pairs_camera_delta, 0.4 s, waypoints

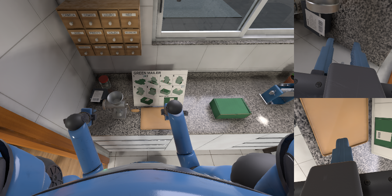R 129 110 767, -1 29 96, -3 -96 29, 0. L -340 102 721, -12 -2 99, -5 100 1, 34. Base. Head -1 56. Camera 850, 0 -57 -82

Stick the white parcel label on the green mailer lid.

R: position x=+0 y=+0 z=+0 | L: position x=-57 y=-52 z=+142 rotation rx=+20.6 ry=+0.6 rz=-1.1 | base forward=+0 left=+0 turn_left=+0.0
